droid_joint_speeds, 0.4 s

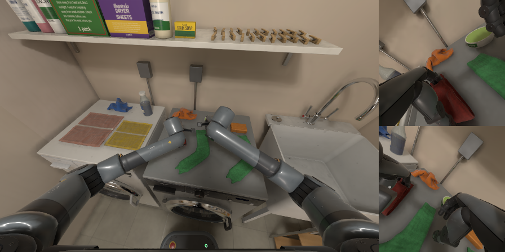R joints 31 36 -43 108 19 -79 54, 599 -109 958, 0 1 -100, 100 2 0, 37, tips 16 20 123, 26 74 125, 6 74 125, -15 74 121. L joints 39 30 -57 91 14 -71 69, 627 62 888, 1 0 -100, -100 -6 -1, 96, tips 17 12 122, 29 -103 124, 6 -105 125, -18 -106 121. Torso joints 721. Base. Head 0 46. Camera 131 0 1478, 70 0 -72, 0 -100 0

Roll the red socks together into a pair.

[0.00, 0.00, 0.00, 0.00, 0.00, 0.00, 0.00, 0.61, 0.000, 0.000, 0.000, 0.000, 0.000, 0.000, 0.000, 0.000, 0.000, 0.000, 0.000, 0.000, -0.08, 0.02, -0.03, 0.08, -0.12, 0.01, 0.07, 0.00, 0.000, 0.000, 0.000, 0.000, 0.000, 0.000, 0.000, 0.000, 0.000, 0.000, 0.000, 0.000, 0.000, 0.000, 0.000, 0.000, 0.00, 0.00]
